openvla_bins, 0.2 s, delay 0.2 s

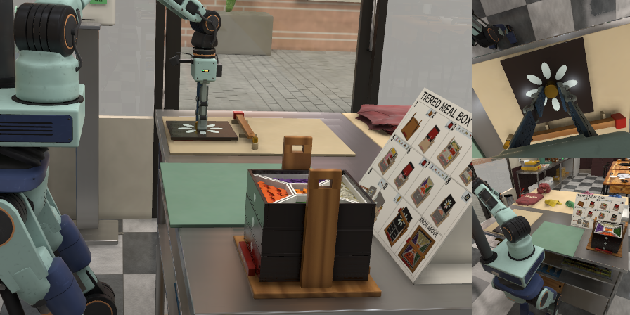R -100 -105 2237, -5 96 28, -17 -29 94, 31. Base. Camera 578, 5 -96 -28

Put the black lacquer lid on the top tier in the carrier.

130 104 118 128 129 128 33 128 128 128
